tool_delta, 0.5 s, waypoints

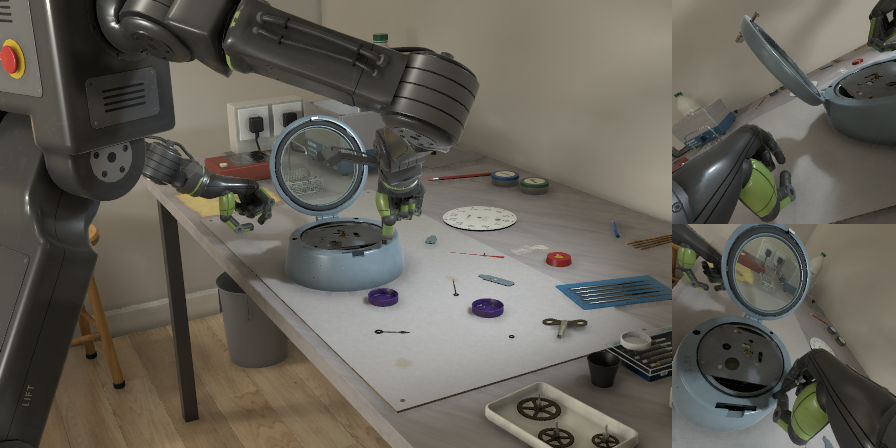R 67 481 1307, -6 99 9, 12 -8 99, 0, tips 18 36 106, 19 53 108, 7 45 63, -10 43 55, -22 42 51. L -171 528 1507, 37 93 -1, -79 31 -53, 3, tips 17 -34 107, 18 -60 107, 6 -43 74, -10 -40 66, -21 -39 59. Base. Camera 554, -1 33 94, 100 4 0

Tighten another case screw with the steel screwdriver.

R498498514500500500500t500510496i502491495m500500500r500500500l500500500 L500500500500500500501t500500500i500500500m500500499r500500500l500500500 B500500500
